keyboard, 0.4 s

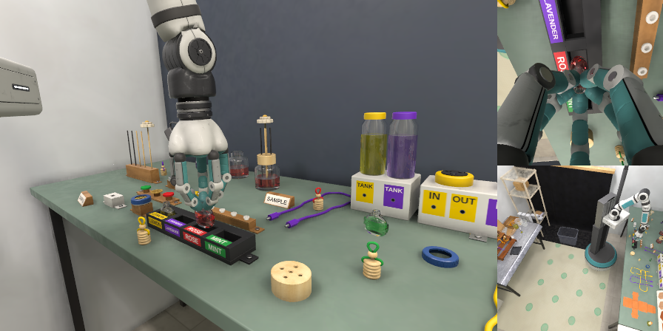R -92 169 490, 0 100 0, 98 0 -22, 10, tips 0 -13 146, 11 -4 145, 8 10 146, -8 11 145, -13 -4 146. Base. Camera 249, -1 21 98, 100 5 0

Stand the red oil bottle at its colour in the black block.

> f21 e1 x10
